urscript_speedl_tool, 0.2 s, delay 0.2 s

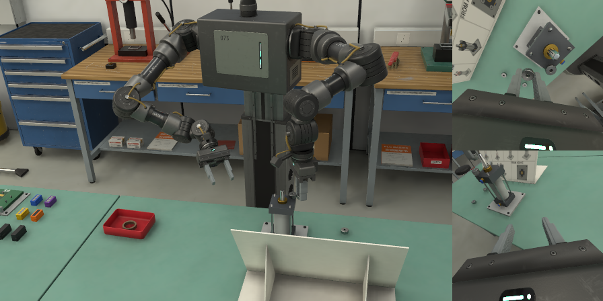R -68 891 1480, 31 50 -81, -93 0 -36, 58. L 176 826 1259, 0 100 0, -17 0 98, 23. Camera 1018, -3 47 88, 100 6 0

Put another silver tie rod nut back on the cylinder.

speedl(in_tool([0.000, 0.000, 0.000, 0.00, 0.00, 0.00]), a=5) # right
rq_move(121) # right
speedl(in_tool([0.106, 0.089, 0.010, 0.00, 0.00, -1.68]), a=5) # left
rq_move(254) # left
